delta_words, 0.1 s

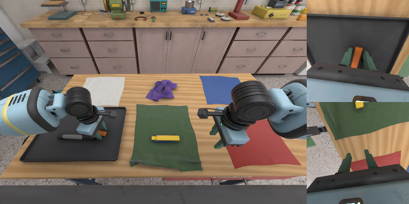R 225 410 181, 1 100 0, 1 0 100, 40. L -229 481 243, 0 100 1, -18 1 -98, 34. Base. Head 0 49. Camera 1359, 0 75 66, 100 0 0

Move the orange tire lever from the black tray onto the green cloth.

R right 0 L down 4 B500500500
